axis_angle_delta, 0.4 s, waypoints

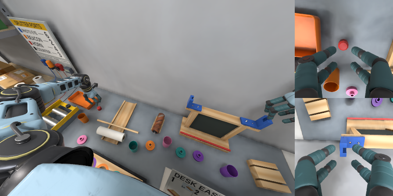R 540 -384 335, 2 -1 -100, -3 100 -1, 32, tips 18 -24 131, 19 24 131, -19 24 131, -19 -24 131. L 420 594 97, 0 0 -100, 10 -100 0, 28, tips 18 22 131, 19 -22 131, -19 -22 131, -19 22 131. Base. Head 23 48. Camera 126 31 690, 62 26 -74, 39 -92 0

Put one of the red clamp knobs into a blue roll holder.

right position: 0.0 0.0 0.0; rotation: 0.99 0.16 -0.01 0.1; gripper: 2.8; thumb: 0.0 0.1 0.1; index: 0.0 -0.2 0.0; middle: 0.0 -0.1 0.1; ring: 0.0 0.2 0.1
left position: 0.1 0.2 -7.4; gripper: 2.9; thumb: 0.0 0.0 0.0; index: 0.0 -0.1 0.0; middle: 0.0 0.0 0.0; ring: 0.0 0.0 0.0
base: 0.0 0.0 0.0
head: -0.1 0.0
